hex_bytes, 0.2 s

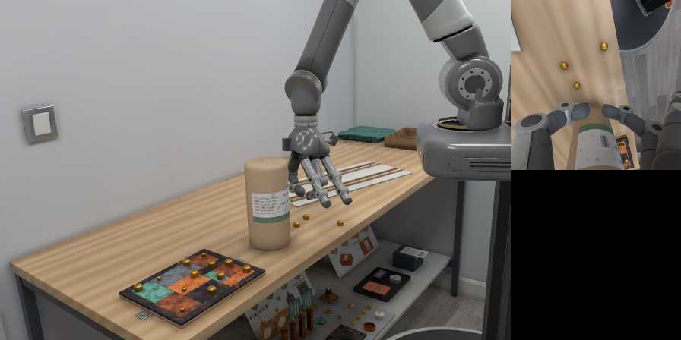R 103 414 1151, -4 99 -13, 50 -9 -86, 18, tips 0 -22 157, 30 125 157, 0 20 160, -30 125 157. Base. Camera 510, -2 28 96, 100 5 0

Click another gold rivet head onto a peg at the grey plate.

81969890C800800800E15800800800800800800800800800800800800800800800
